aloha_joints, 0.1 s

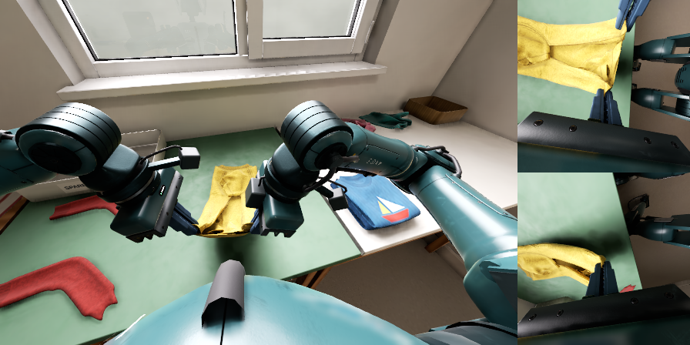R joints 73 29 -61 137 -94 98 15, 283 -32 136, 6 31 -95, -100 6 -5, 3. L joints 81 48 -67 137 98 -87 -5, 298 94 138, 1 -31 -95, -100 6 -3, 3. Torso joints 283. Base. Head -8 43. Camera 111 -11 436, 73 -10 -68, -14 -99 0
[1.420, 0.834, -1.168, 2.387, 1.713, -1.527, -0.084, 0.03, 1.268, 0.506, -1.057, 2.384, -1.635, 1.714, 0.269, 0.03, 0.283, 0.000, 0.000, 0.000, -0.140, 0.749]

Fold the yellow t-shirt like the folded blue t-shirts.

[1.434, 0.815, -1.154, 2.309, 1.778, -1.553, -0.121, 0.06, 1.282, 0.503, -1.026, 2.310, -1.562, 1.725, 0.227, 0.00, 0.283, 0.000, 0.000, 0.000, -0.139, 0.749]
